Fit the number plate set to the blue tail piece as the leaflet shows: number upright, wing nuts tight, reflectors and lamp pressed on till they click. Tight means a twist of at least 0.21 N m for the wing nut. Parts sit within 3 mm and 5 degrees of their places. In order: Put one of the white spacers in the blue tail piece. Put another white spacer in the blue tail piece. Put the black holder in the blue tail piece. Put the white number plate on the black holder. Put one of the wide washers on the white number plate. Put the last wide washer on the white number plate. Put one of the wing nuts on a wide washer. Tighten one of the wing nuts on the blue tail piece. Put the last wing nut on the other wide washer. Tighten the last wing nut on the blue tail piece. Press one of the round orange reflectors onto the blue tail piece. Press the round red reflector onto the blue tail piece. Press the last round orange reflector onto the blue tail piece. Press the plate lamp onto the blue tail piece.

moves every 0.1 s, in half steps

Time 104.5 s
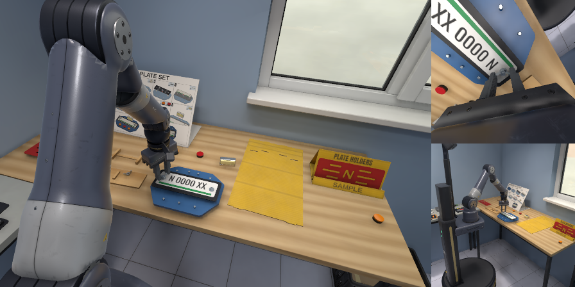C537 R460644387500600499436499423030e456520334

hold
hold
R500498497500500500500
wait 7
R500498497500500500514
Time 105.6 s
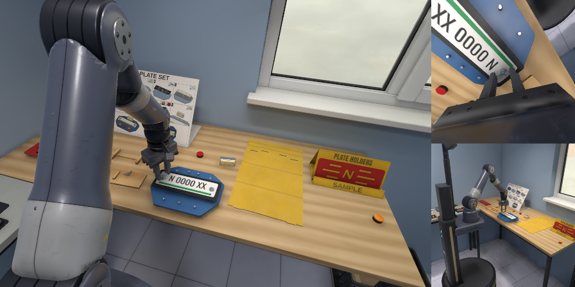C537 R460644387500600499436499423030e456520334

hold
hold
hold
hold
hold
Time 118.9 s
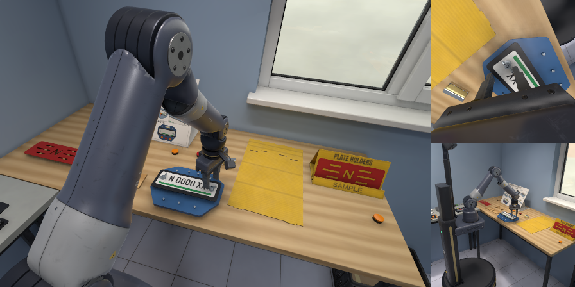C537 R502644382500600499442499418044e478522331

R500500523500488500500
R509500520500488500500
R516498515500488500500
R523498508503488500500
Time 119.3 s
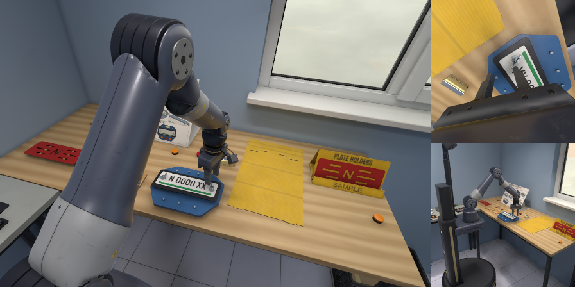C537 R504644386500600499450499413044e479524333

R527500501503486500500
R527500493500486500500
R524498487499486499500
R518498481500486500500
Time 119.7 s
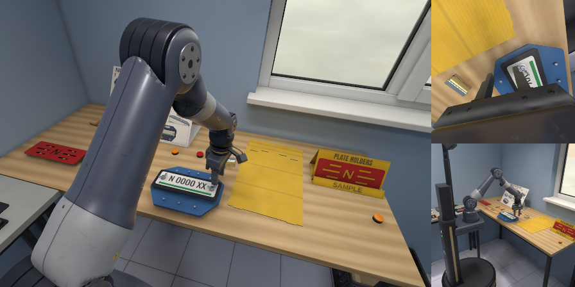C537 R509644385500600499460499408044e482525333

R512498479500488500500
R507498476500488500500
R498500476500486500500
R488500478500486500500
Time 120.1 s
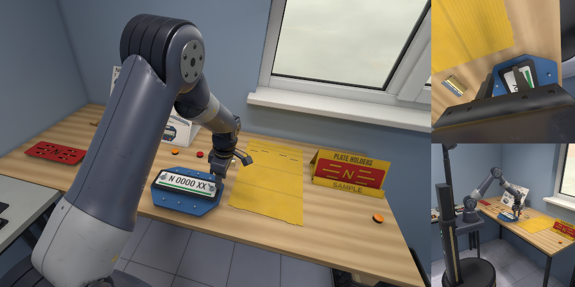C537 R510644381500600500469499405044e483523331

R481500482500488500500
R473498488499488499500
R469498495500486500500
R466500501500486500500
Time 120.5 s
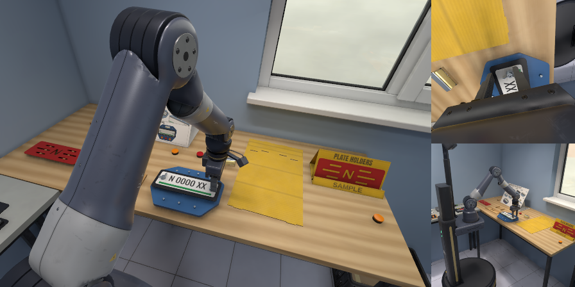C537 R506644379500600500479500402044e480521329

R468500505500488500500
R480498503
hold
R500498500
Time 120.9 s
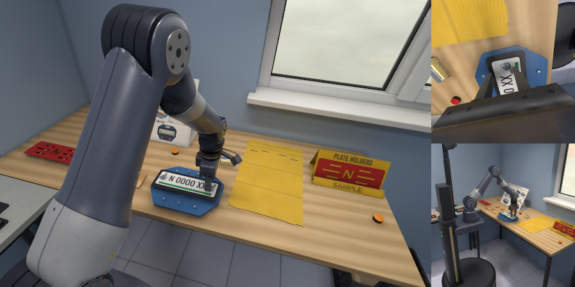C537 R501644379500600499484499401044e478521330

hold
R499500501500498500500
R490500507500494500500
R483498514500490500500
R486498520500488500500
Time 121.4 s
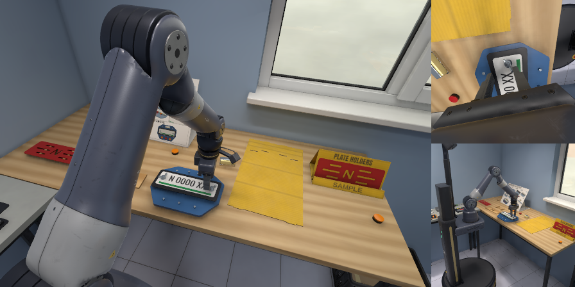C537 R499644381500600499488499401044e477521331

R493500521500486500500
R502500521501486501500
R510500518501488501500
R520498514500488500500
